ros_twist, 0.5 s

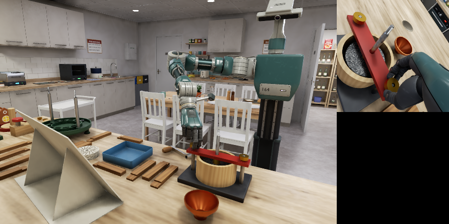R 532 -207 130, -2 0 -100, 79 61 -1, 22, tips 16 28 124, 23 64 124, 6 66 124, -10 42 56, -22 42 51. Base. Camera 1244 94 447, -83 -50 -24, -51 86 1

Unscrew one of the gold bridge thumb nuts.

twist: {linear: {x: 0.001, y: 0.001, z: 0.003}, angular: {x: 0.03, y: -0.01, z: 1.29}}
gripper: {position: 0.007}
thumb: {thumb_x: 0.000, thumb_y: 0.002, thumb_z: -0.002}
index: {index_x: 0.000, index_y: -0.002, index_z: -0.001}
middle: {middle_x: 0.000, middle_y: 0.000, middle_z: 0.000}
ring: {ring_x: 0.000, ring_y: 0.000, ring_z: 0.000}
little: {little_x: 0.000, little_y: 0.000, little_z: 0.000}
cmd_vel: {linear: {x: 0.000, y: 0.000}, angular: {z: -0.002}}
